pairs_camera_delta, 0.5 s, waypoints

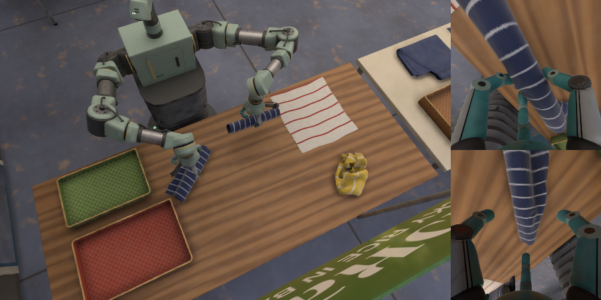R -152 55 1121, -3 32 95, -47 -84 27, 113, tips 0 -66 147, 56 32 147, -55 32 147. L 126 -149 1210, 1 40 92, 41 83 -37, 45, tips 0 39 148, 19 -18 145, -19 -18 144. Base. Camera 1203, 1 -37 -93

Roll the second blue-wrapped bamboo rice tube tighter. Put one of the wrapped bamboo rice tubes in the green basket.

R: position x=-9 y=+10 z=+11 rotation rx=-2.0 ry=-3.6 rz=-13.8 grip=-12 thumb thumb_x=+0 thumb_y=+4 thumb_z=-1 index index_x=-5 index_y=-3 index_z=+0 middle middle_x=+4 middle_y=-2 middle_z=+0 | L: position x=+0 y=+0 z=-1 rotation rx=+0.0 ry=+0.0 rz=+0.0 grip=-15 thumb thumb_x=+0 thumb_y=-20 thumb_z=-6 index index_x=-8 index_y=+11 index_z=-5 middle middle_x=+8 middle_y=+12 middle_z=-5 | base forward=+0 left=+0 turn_left=+0.0
